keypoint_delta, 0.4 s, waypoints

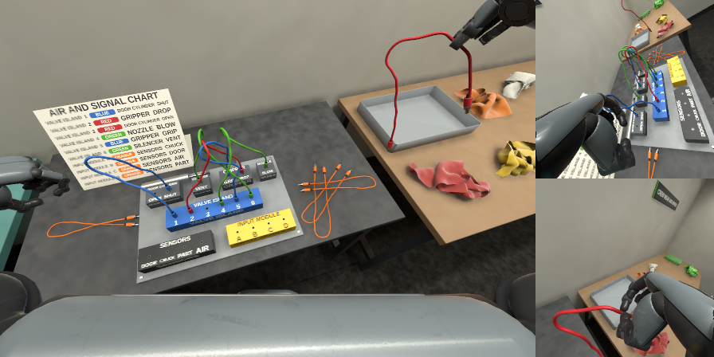R 406 227 492, -23 94 27, 74 -1 67, 0, tips 18 36 108, 24 52 110, 6 45 63, -14 43 56. L -472 407 213, -1 100 0, -65 -1 -76, 10, tips 18 -28 107, 26 -65 109, 6 -44 75, -13 -40 67. Base. Head 0 57. Camera 714, 0 84 54, 100 0 0

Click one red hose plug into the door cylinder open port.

R494499503503502499503502498t501507496i499493496m500500500r500499501 L497501499497501496503501503t499500500i500500500m500500500r500500500 B490500481
